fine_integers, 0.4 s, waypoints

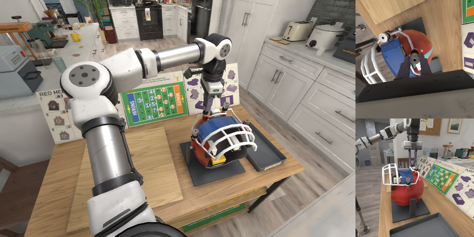R 626 -346 331, 1 0 -100, 95 -31 1, 24. Base. Head -25 43. Camera 245 -36 705, 66 -31 -68, -43 -90 0
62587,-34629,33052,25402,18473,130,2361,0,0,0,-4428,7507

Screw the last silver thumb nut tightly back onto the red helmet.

62611,-34588,32437,25409,18470,129,25,-4,-6,0,-4456,7504
